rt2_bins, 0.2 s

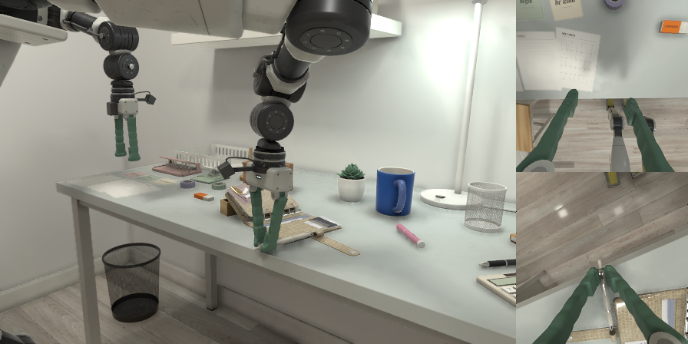R 475 -336 24, -5 1 -100, 19 98 0, 10. L 480 234 137, 0 0 -100, -9 -100 0, 83. Camera -91 -869 346, 70 68 -22, 70 -71 0

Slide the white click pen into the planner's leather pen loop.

0 128 128 125 128 128 128 239 128 128 128 128 128 128 85
